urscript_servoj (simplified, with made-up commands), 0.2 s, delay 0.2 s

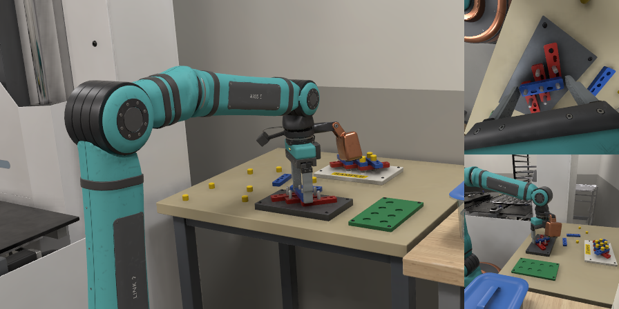R joints -9 -1 103 0 78 41, 639 87 40, 0 0 -100, 54 84 0, 92. Camera -495 -1001 549, 63 74 -25, 74 -66 -8
servoj([-0.1497, -0.0143, 1.7938, -0.0021, 1.3608, 0.7235])
rq_move(43)

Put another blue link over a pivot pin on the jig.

servoj([-0.1554, -0.0093, 1.7406, -0.0023, 1.4100, 0.6853])
